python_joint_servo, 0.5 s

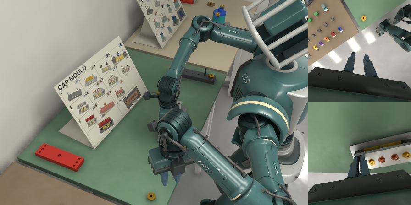R joints 101 -6 -108 87 -78 72 -105, 376 107 80, 0 0 -100, 24 -97 0, 7. L joints 72 112 -40 117 113 -116 -33, 220 479 302, 0 0 -100, -72 -70 0, 24. Torso joints 400. Base. Camera 61 967 1046, 29 -68 -68, -92 -40 1
right.servo_j([1.756, -0.098, -1.877, 1.520, -1.359, 1.261, -1.833])
right.gripper.move(0.007)
left.servo_j([1.256, 1.954, -0.695, 2.034, 1.971, -2.021, -0.574])
left.gripper.move(0.024)
torso.move(0.400)
base.move(0.000, 0.000, 0.000)

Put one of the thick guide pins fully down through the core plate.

right.servo_j([1.754, -0.099, -1.879, 1.519, -1.361, 1.260, -1.832])
right.gripper.move(0.018)
